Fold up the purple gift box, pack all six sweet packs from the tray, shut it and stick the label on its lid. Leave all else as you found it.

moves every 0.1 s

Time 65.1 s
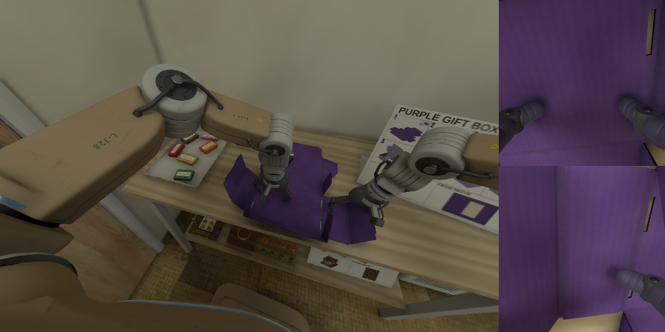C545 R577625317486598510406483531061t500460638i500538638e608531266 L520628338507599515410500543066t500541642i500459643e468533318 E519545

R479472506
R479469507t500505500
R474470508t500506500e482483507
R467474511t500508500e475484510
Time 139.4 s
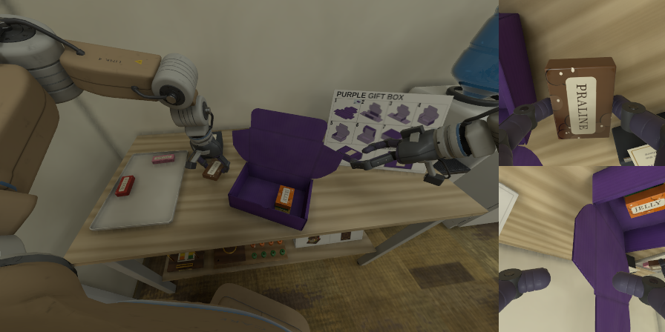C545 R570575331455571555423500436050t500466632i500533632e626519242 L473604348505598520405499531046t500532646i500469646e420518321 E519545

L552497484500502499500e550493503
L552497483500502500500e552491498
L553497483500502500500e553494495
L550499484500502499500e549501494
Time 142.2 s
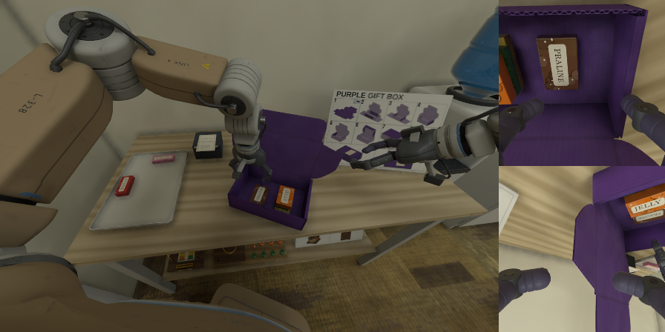C545 R570574331455571555423500436050t500466632i500533632e625519242 L498603340507598519405500532070t500544646i500457646e443516321 E519545

L444500503497494501500e456491500
L444500502497494501500e454493497
L443500502497494501500e452499496
L442500502497493501500e451504494
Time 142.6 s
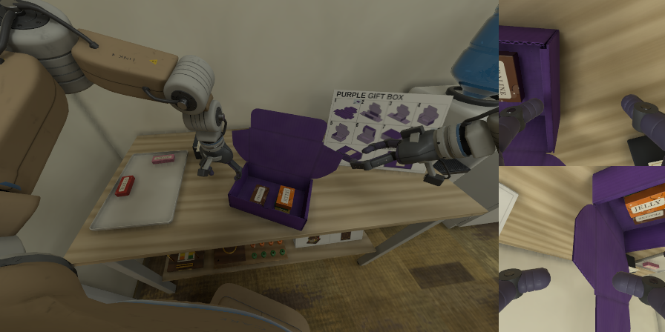C545 R570575331455571555423500436050t500466632i500533632e626519242 L475603341505599516403501524070t500544646i500457646e423514320 E519545

L439501503497492501500e450506490
L434504503497491501500e447508485
L432504503496491501500
L431504503496491501500
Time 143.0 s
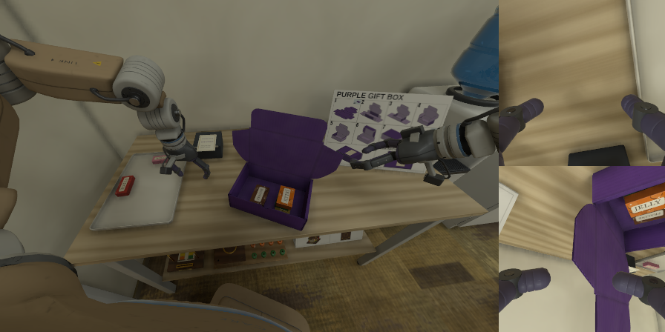C545 R570575331455571555423500436050t500466632i500533632e626519242 L452605342503599513401501514071t500544646i500457646e401517314 E519545

L431504504497491501500
L431504504497491501500
L430503503497491501500
L432503503497491502500e476511479
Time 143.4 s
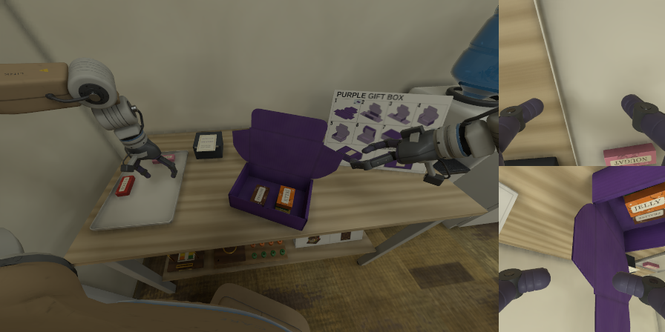C545 R570575331455571555423500436050t500466632i500533632e626519242 L424607344502600507400502501071t500544646i500457646e383525303 E519545

L431503504497491502500
L432503504497491502500
L432503503497491502500
L436503503497491502500
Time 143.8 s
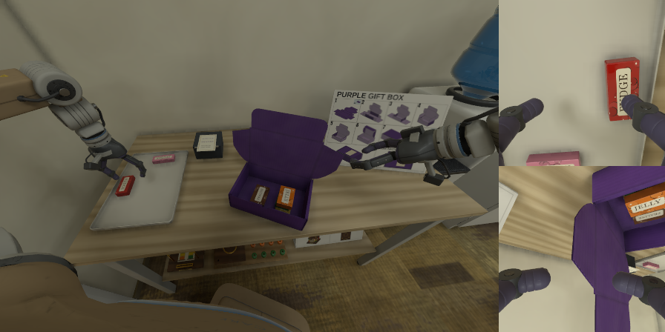C545 R570574331455571555423500436050t500466632i500533632e626519242 L392610346502600502401502486071t500544646i500457646e375530295 E519545

L459501502
L485498501
hold
L500497500500499502500
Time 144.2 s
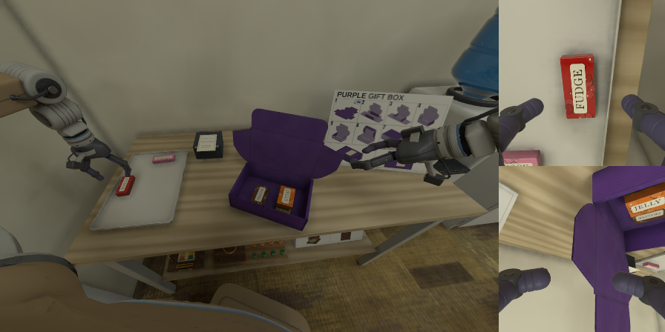C545 R570575331455571555423500436050t500466632i500533632e626519242 L381610346501600500402501482071t500544646i500457646e375531295 E519545

L500498499
hold
hold
L501503501t500495500i500505500
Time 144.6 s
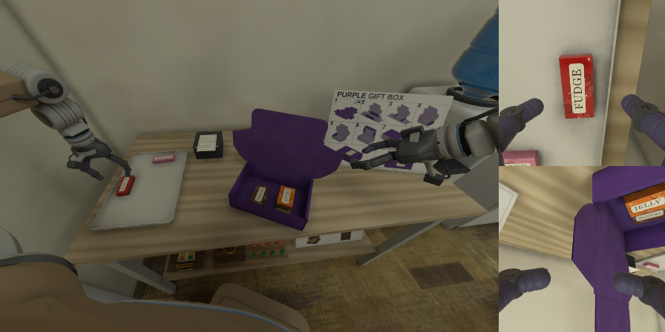C545 R570575331455571555423500436050t500466632i500533632e626519242 L381610346500600500402499481071t500544646i500457646e375531296 E519545

L502509504
L503512505t500495500i500505500
L503513504t500499500i500502500
L502519502501499500500t500495499i500507499
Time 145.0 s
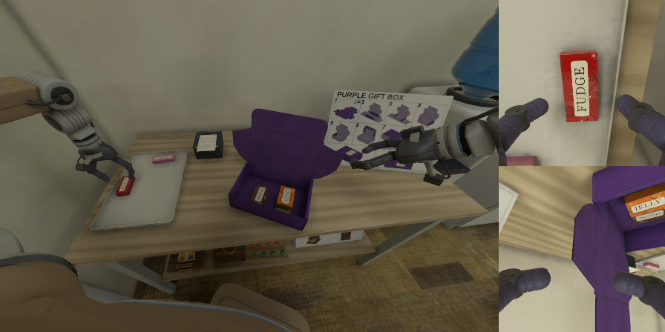C545 R570575331455571555423500436050t500466632i500533632e626519242 L382616349499600499402499481061t500539646i500462646e377531298 E519545

L501525500t500497500i500502500
L500522499t500495500i500507500
L500516499t500496501i500504501
L501507498t500496501i500505501
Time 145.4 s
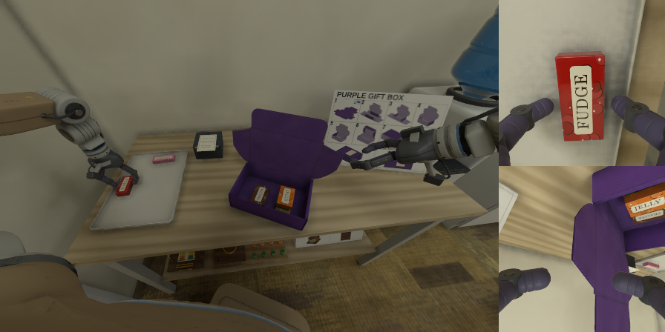C545 R570574331455571555423500436050t500466632i500533632e626519242 L382624349499600500402499480052t500535646i500467646e378534300 E519545

L500503498t500496500i500505500
Lt500495500i500505500
Lt500495500i500505500
Lt500495500i500505500
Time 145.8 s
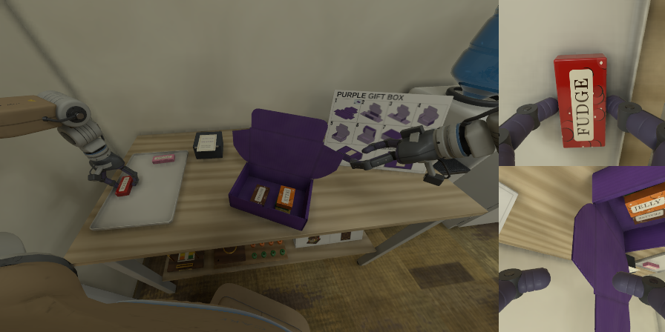C545 R570575331455571555423500436050t500466632i500533632e626519242 L382626349499600500402499480039t500528646i500472647e378535299 E519545

Lt500495500i500505500
Lt500498499i500504499
Lt500493498i500512497
Lt500488496i500519494
L501495499t500487496i500520493
L501481499t500486496i500520494
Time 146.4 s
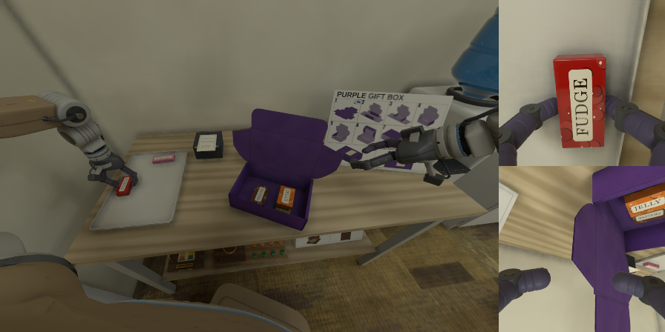C545 R570575331455571555423500436050t500466632i500533632e626519242 L382626349499600500402499480035t500526646i500475646e378535299 E519545

L501468499
L501474498
L500487498
hold
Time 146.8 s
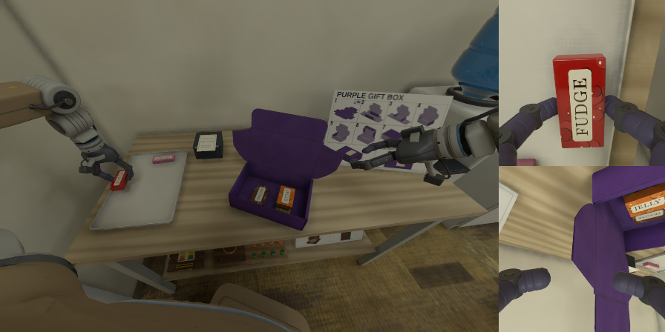C545 R570574331455571555423500436050t500466632i500533632e626519242 L382617349500600500402500480034t500525646i500474646e377533298 E519545

hold
L511488498500503500500
L523479497500507500500
L542480495500508500500
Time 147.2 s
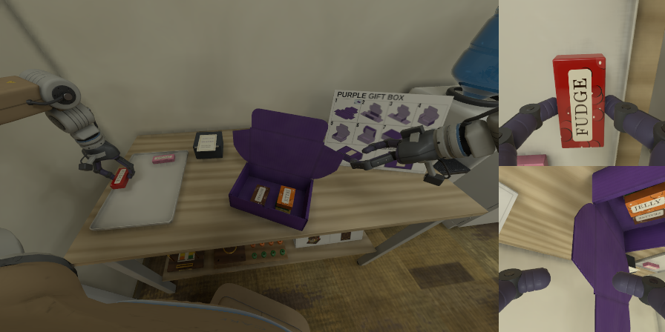C545 R570574331455571555423500436050t500466632i500533632e626519242 L386613349500600500401500485034t500525646i500474646e377531298 E519545

L556488494500508500500
L564491494499508500500
L565492493499508499500
L566492493499508499500e527483522
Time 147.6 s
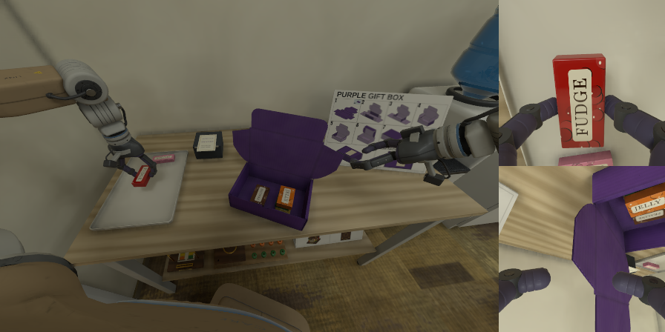C545 R570575331455571554423500436050t500466632i500533632e626519242 L410609347499600500400499496034t500525646i500474646e383527304 E519545

L565492493500507499500e532482523
L565492492500507499500e537484524
L565493493499508498500e540488523
L565493493499508498500e545489522
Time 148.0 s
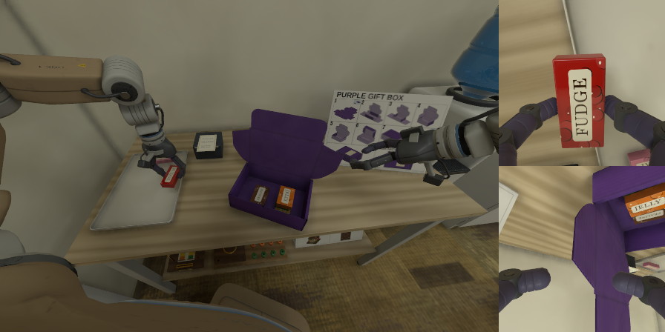C545 R570575331455571555423500436050t500466632i500533632e626519242 L433607345499600501400498505034t500525646i500474646e397521313 E519545

L565492493500508499500
L565492493500508499500e552489517
L564492493499507499500e556487512
L561494493499507499500e555490508
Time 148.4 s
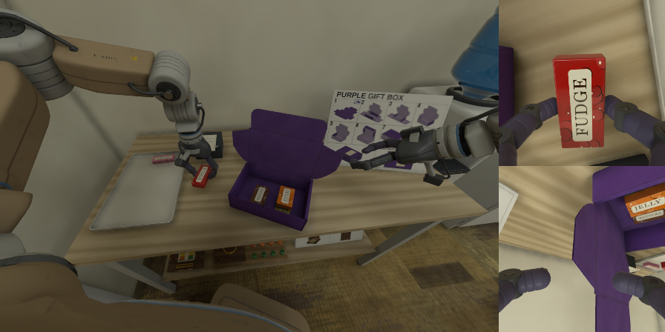C545 R570575331455571555423500436050t500466632i500533632e626519242 L464604342499600500402499518034t500525646i500474646e419515320 E519545

L558496494500507499500e553496505
L557497494500507499500
L557498494500507499500
L558498494500507499500
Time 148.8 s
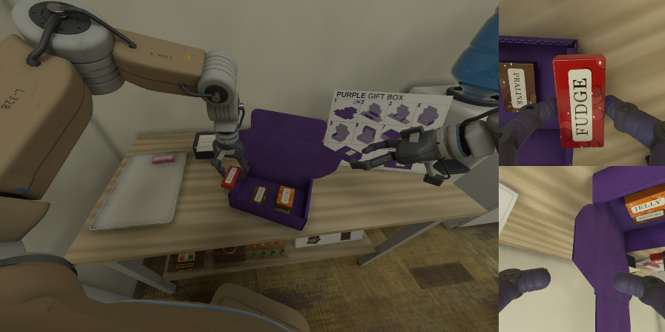C545 R570575331455571555423500436050t500466632i500533632e626519242 L488603340499600499404500528034t500525646i500474646e441515321 E519545

L555499494501507499500
L545509495501505499500
L532522496501503499500
L517534498
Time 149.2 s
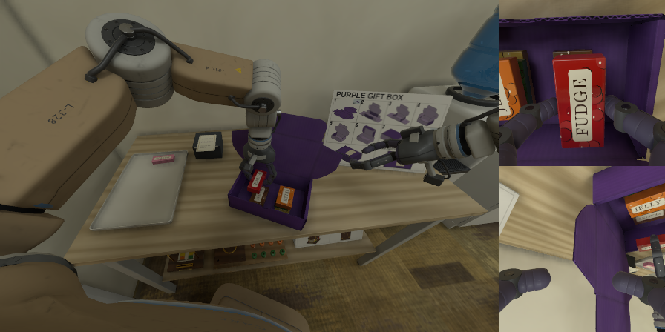C545 R570575331455571555423500436050t500466632i500533632e625519242 L507608338500600499406500535034t500525646i500474646e460520318 E519545

L504537500
L498531500
L497521499t500490497i500516495
L498509499t500497499i500505499
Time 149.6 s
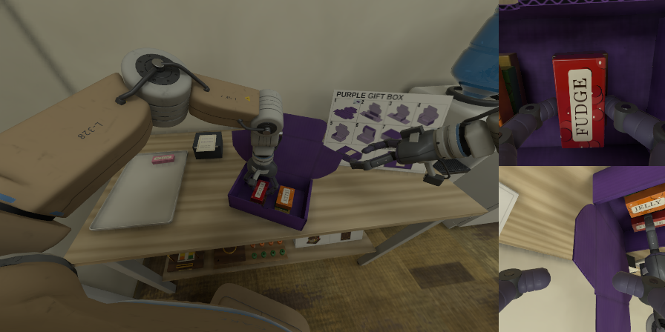C545 R570575331455571555423500436050t500466632i500533632e626519242 L509621338500600500406500535034t500525646i500474646e463528319 E519545

Lt500501500i500499500
Lt500503500i500497500
Lt500505500i500495500
Lt500506500i500495500
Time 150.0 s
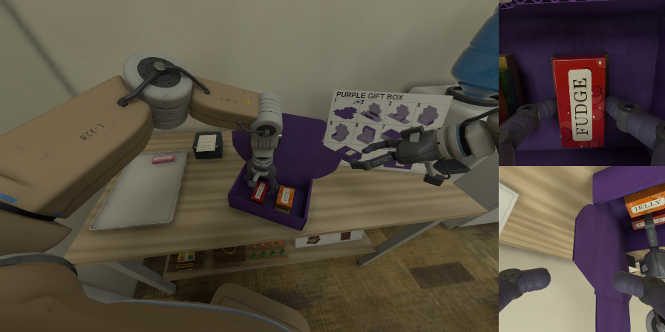C545 R570575331455571555423500436050t500466632i500533632e626519242 L509622338500600500406500535041t500529646i500471647e462529319 E519545

Lt500504500
Li500498500
L498494499
L498473499
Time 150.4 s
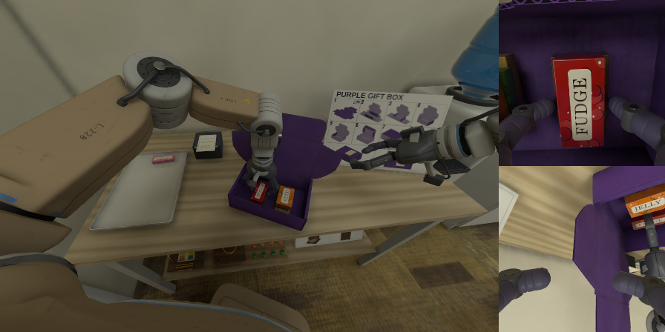C545 R570575331455571555423500436050t500466632i500533632e626519242 L509621338500600500406500535048t500533646i500468647e462528319 E519545

L496452499500501500500t500506500i500494500
L484452500500502500500t500509500i500491500
L470467502500504501500
L458483510501507501500
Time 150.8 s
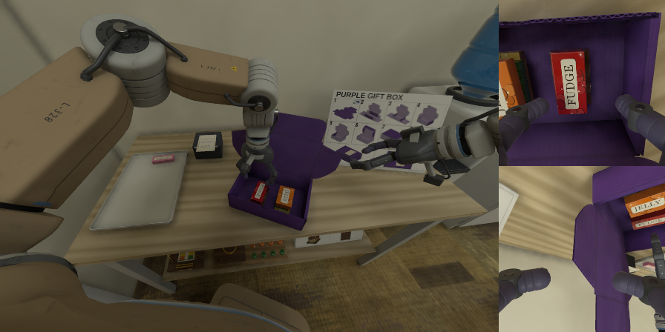C545 R570575331455571555423500436050t500466632i500533632e625519242 L503605339500600501407500538063t500540646i500461647e455518319 E519545

L452494517502510501500e462489505
L450500520502512501500
L449500520502513501500
L449500520503512501500
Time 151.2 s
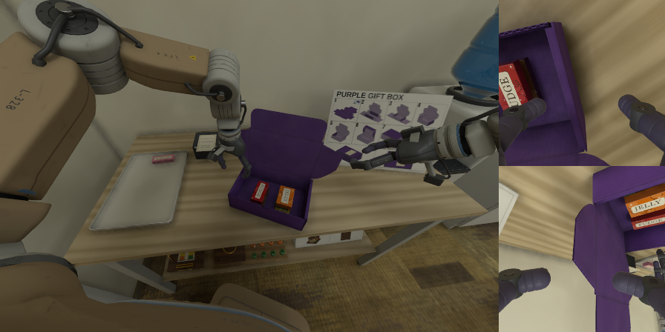C545 R570575331455571555423500436050t500466632i500533632e626519242 L484603347500600504415498552066t500541646i500459647e438514321 E519545

L449500520503512501500
L447501522503514501500
L445503523503516501500
L443504523504516501500e461509496
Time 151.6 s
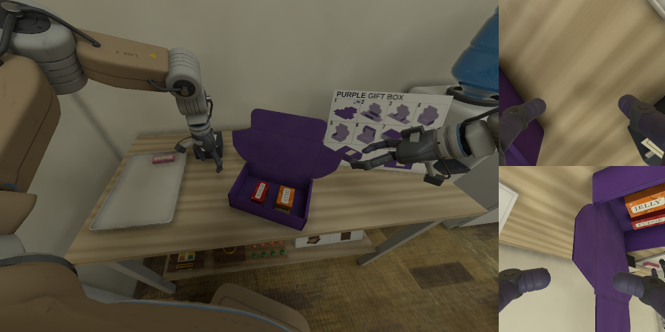C545 R570575331455571555423500436050t500466632i500533632e626519242 L462605356500600508427495568066t500541646i500459647e421514320 E519545

L444504523504516501500e460515495
L445505522504516501500e465518495
L444505523504516501500e469515493
L444504523504516501500e474514493
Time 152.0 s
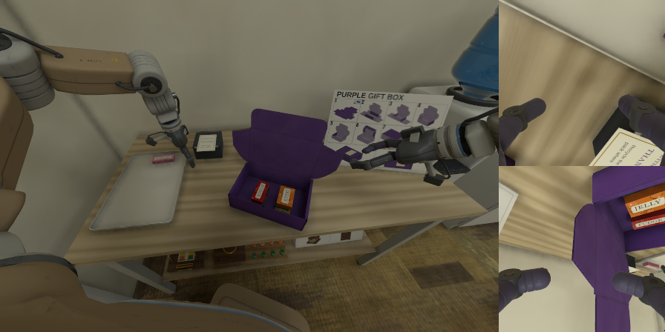C545 R570575331455571555423500436050t500466632i500533632e626519242 L439607366503599512445491583066t500541646i500459647e405520317 E519545

L444504523505516502500e477515493
L443504523505517502500e482517495
L445503523505517502500e488515497
L445503523504516501500e496515501
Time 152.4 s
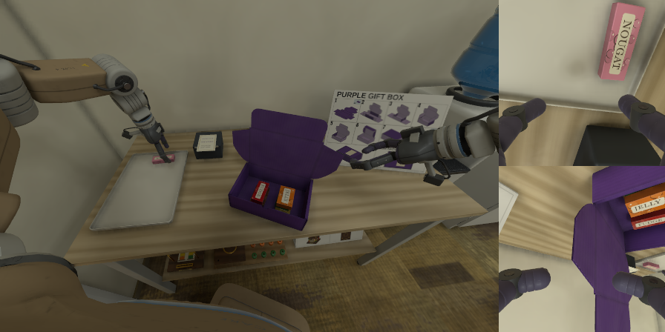C545 R570575331455571555423500436050t500466632i500533632e626519242 L415609377505598517466486593066t500541646i500459647e397527314 E519545

L449503521504515501500e506515506
L468501513503510501500
L489499505
hold
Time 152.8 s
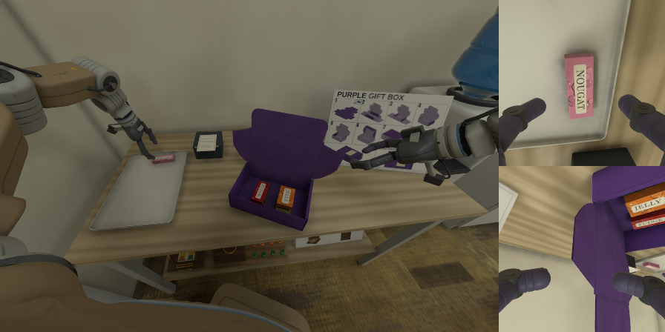C545 R570574331455571555423500436050t500466632i500533632e626519242 L401611383507598519480483596066t500541646i500459647e397530315 E519545

hold
hold
hold
hold
L501499498
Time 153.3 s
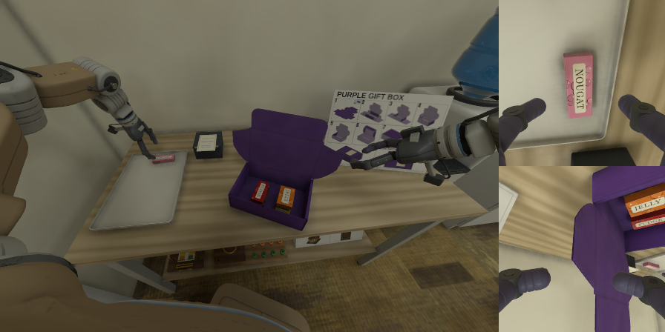C545 R570574331455571555423500436050t500466632i500533632e626519242 L401611383507598520480482596066t500541646i500459647e397530315 E519545

hold
hold
hold
L505503500499500500500t500495500i500505500
L508508503498501500500
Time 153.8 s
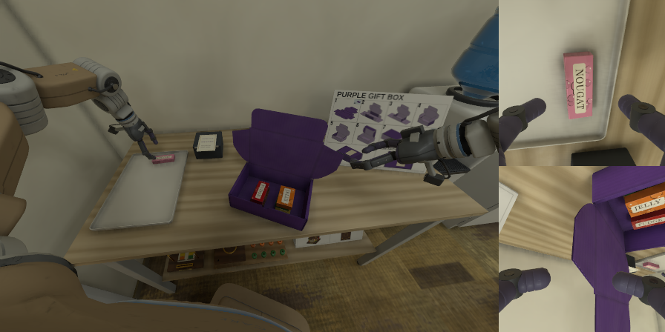C545 R570574331455571555423500436050t500466632i500533632e626519242 L402612383507598519480483596064t500541646i500460647e398531316 E519545

L510511505497501500500t500495500i500505500
L509512504t500495500i500505500
L506519502499500500500i500505499
L502525499t500498500i500503500
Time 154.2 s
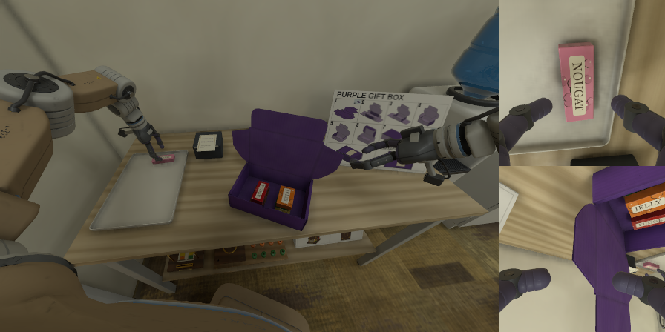C545 R570575331455571555423500436050t500466632i500533632e626519242 L405618386507599516481486597051t500534646i500466647e406536320 E519545

L501522498t500495499i500508499
L501516498t500495500i500504500
L501507498i500505500
Lt500496500i500503501
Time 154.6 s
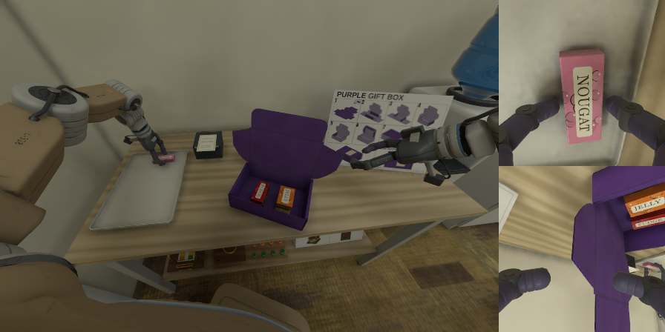C545 R570574331455571555423500436050t500466632i500533632e626519242 L405625386507599515480486597040t500529646i500472645e407540321 E519545

Lt500496500i500503501
L500501499t500495500i500503501
Lt500496500i500503501
Lt500496500
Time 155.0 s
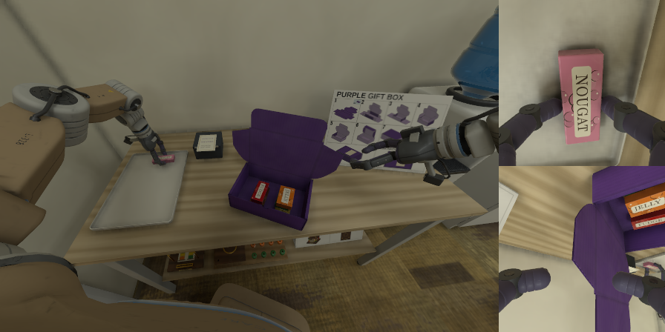C545 R570575331455571555423500436050t500466632i500533632e626519242 L405626386507599515480487597032t500524646i500475645e407540322 E519545

Lt500500501i500498501
Lt500495498i500505499
Lt500490497i500513497
L500498499t500487495i500518495
L500483498
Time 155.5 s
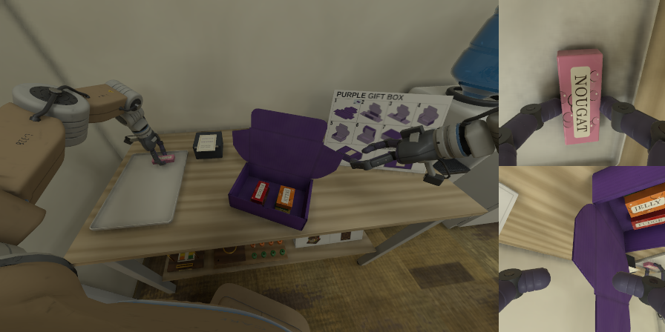C545 R570575331455571555423500436050t500466632i500533632e626519242 L405626386507599515480486597029t500522645i500476645e408540321 E519545

L500469498t500488496i500518495
L500474498
L500488497
L501497497
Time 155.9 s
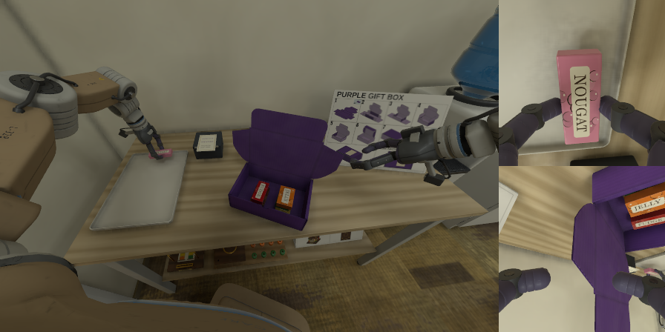C545 R570574331455571555423500436050t500466632i500533632e626519242 L405617386507598516481486597029t500522645i500477646e406535321 E519545

hold
L502496497500499500500
L509488493500494500500
L520480488500489500500
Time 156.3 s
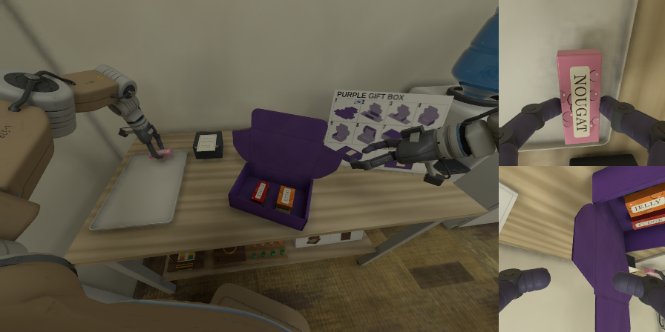C545 R570575331455571555423500436050t500466632i500533632e626519241 L406616385507599516477486596029t500522645i500477646e405534320 E519545

L538480480500486500500
L552485474500485500500
L559489471500484500500e501491499
L561491469499483499500e513487504
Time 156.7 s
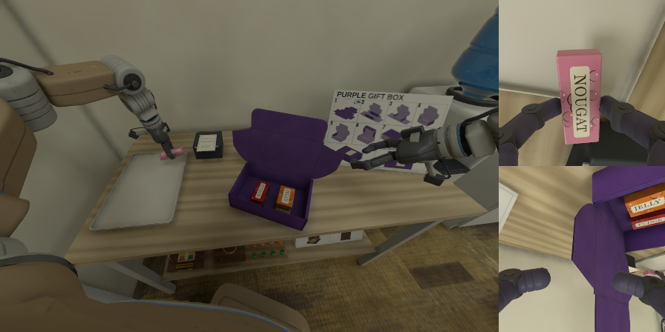C545 R570575331455571555423500436050t500466632i500533632e626519242 L425610376503598518457485589029t500522645i500477646e400529317 E519545

L562491468499483499500e523485508
L561491468499484499500e531484510
L561491469499484499500e538481510
L561492468499483499500e545480509
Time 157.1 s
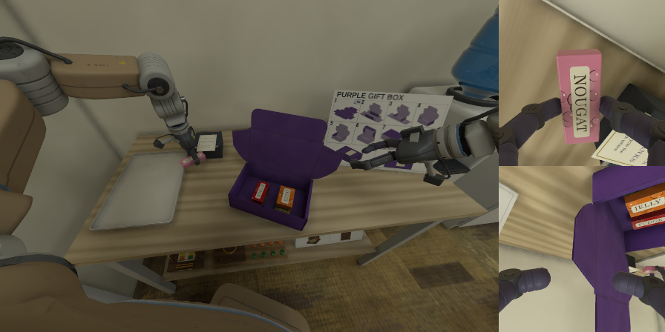C545 R570575331455571555423500436050t500466632i500533632e626519242 L450607364499598518437485576029t500522645i500477646e410522320 E519545

L560492469499483499500i500519494e551481507
L560492469499484500500e555483504
L557493473499485500500e556490502
L553496476499486499500e555493498
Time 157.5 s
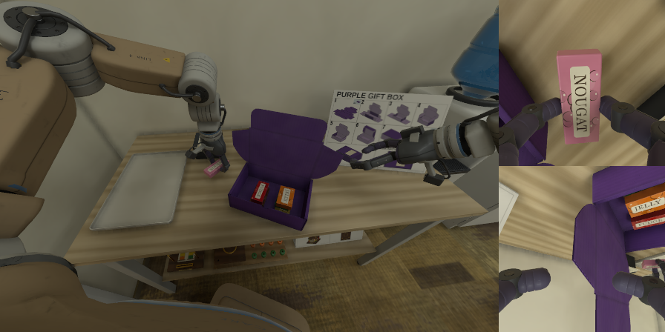C545 R570575331455571555423500436050t500466632i500533632e626519242 L474604352495598517422485560029t500522645i500477646e432515322 E519545

L552498478499486499500e554497495
L550498479500486499500e553500492
L550498479500486499500e553500487
L549499479500487499500e554502483
